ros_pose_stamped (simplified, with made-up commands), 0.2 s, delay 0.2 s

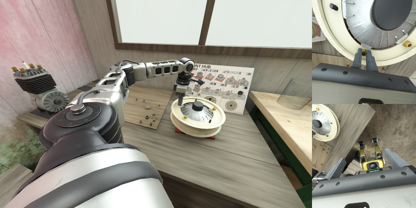R 341 25 488, 0 0 -100, 0 -100 0, 110. L 463 441 113, 0 0 -100, -80 -61 0, 13. Base. Head 60 35. Camera 85 76 451, 42 71 -57, 86 -51 0
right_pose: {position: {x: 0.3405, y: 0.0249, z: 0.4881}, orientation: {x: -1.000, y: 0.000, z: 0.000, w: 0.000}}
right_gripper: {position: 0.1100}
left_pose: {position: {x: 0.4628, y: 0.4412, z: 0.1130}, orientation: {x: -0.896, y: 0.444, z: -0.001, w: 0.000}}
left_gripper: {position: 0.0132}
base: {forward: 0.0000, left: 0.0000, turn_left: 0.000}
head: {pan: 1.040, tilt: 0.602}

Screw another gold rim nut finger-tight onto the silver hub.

right_pose: {position: {x: 0.3405, y: 0.0250, z: 0.4880}, orientation: {x: -1.000, y: 0.000, z: 0.000, w: 0.000}}
left_pose: {position: {x: 0.4628, y: 0.4412, z: 0.1129}, orientation: {x: -0.639, y: 0.769, z: -0.001, w: 0.000}}
left_gripper: {position: 0.0000}
head: {pan: 1.038, tilt: 0.601}
